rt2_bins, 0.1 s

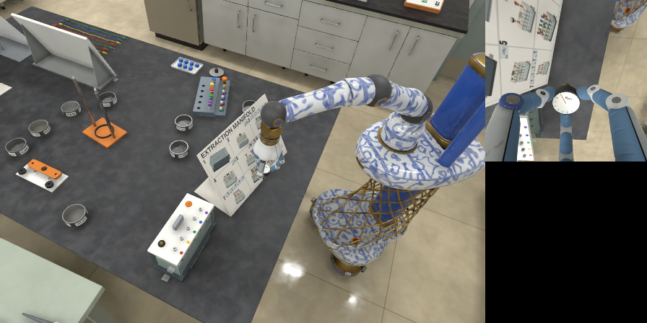R 666 90 1053, 1 0 -100, -40 92 -1, 35, tips 0 -25 146, 22 13 146, -23 13 146. Base. Camera 935 714 1924, -18 -60 -78, -97 25 4

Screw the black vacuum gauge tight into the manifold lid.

0 128 128 128 128 128 128 218 128 128 128 128 128 128 128 128 128 144 135 128
